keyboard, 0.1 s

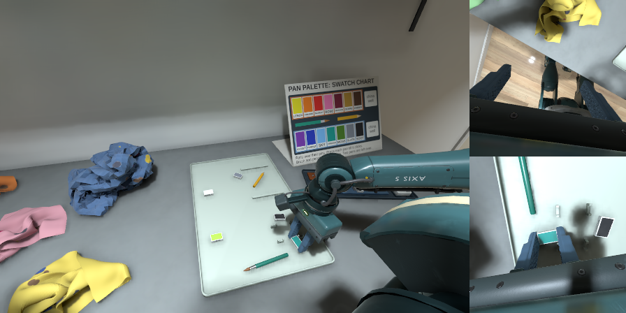R 155 456 277, -16 98 -7, -39 0 92, 29. L -309 197 28, 0 100 0, 87 0 50, 110. Base. Head -30 36. Camera 480, 0 59 81, 100 0 0

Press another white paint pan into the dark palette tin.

R> d6 r10 w6 e1 x10
